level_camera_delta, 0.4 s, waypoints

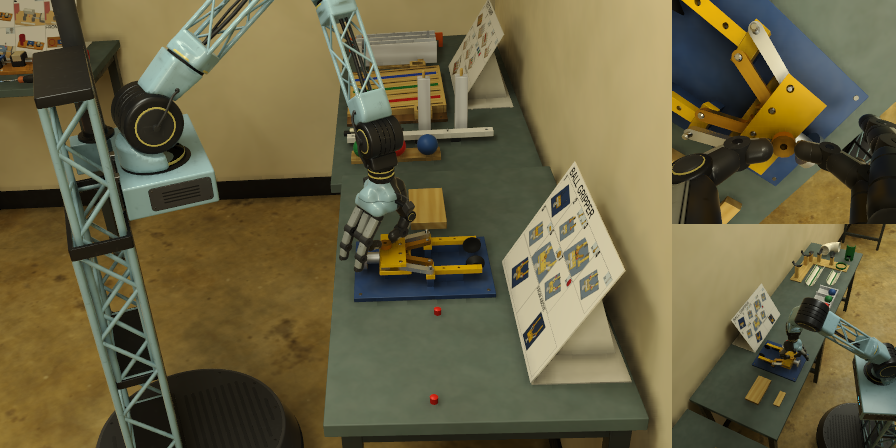R 39 1033 1599, 1 100 1, -83 1 -55, 22, tips 0 -24 157, 30 97 175, 0 21 160, -30 97 175. Camera 1113, -4 52 85, 100 7 0

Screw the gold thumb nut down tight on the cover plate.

R500503503500583501485t500501499i500498501m500492497r500498501
